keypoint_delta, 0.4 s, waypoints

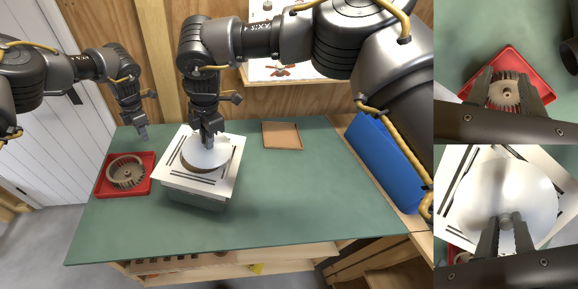R -29 419 401, 0 100 0, 53 0 -84, 20. L -277 512 529, 0 100 0, 62 0 -79, 37. Base. Head 0 47. Camera 649, 0 73 68, 100 0 0

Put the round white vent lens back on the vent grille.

R483518504509500484486500517 L500500500 B500500500
